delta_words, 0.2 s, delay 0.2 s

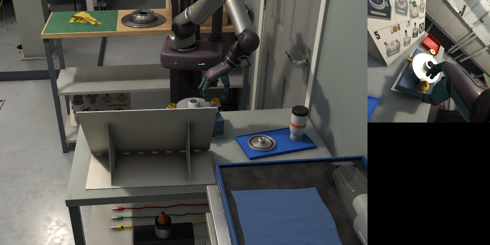R 114 820 1489, 0 100 0, -100 0 -10, 49, tips 15 16 124, 23 80 126, 6 80 125, -10 40 66, -21 39 59. Base. Camera 958, 0 53 85, 100 0 0

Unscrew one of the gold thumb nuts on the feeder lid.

R right 1 down 12 tipaway 0 close 21t500506500i500493500m500493500r499500500l501499500 B500500500
